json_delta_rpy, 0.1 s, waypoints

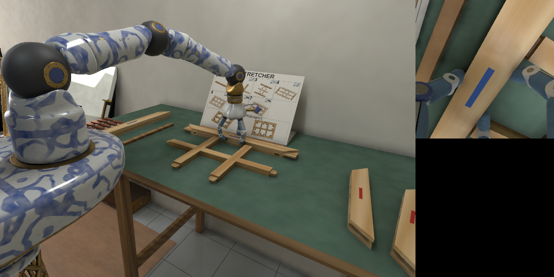R 673 -145 29, 6 -4 -100, -100 -1 -6, 64, tips 0 -36 150, 38 19 147, -37 19 145. Base. Camera -183 -537 404, 79 48 -38, 53 -85 3

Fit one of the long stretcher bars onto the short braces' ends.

{"arm": {"position": {"x": -5.7, "y": 1.1, "z": -1.8}, "rotation": {"roll": -0.1, "pitch": 0.9, "yaw": 0.1}, "grip": 0.35, "thumb": {"thumb_x": 0.0, "thumb_y": 20.3, "thumb_z": -5.4}, "index": {"index_x": -5.7, "index_y": -12.6, "index_z": -2.5}, "middle": {"middle_x": 6.2, "middle_y": -12.7, "middle_z": -2.6}}, "base": {"forward": 0.4, "left": 0.1, "turn_left": -0.1}}
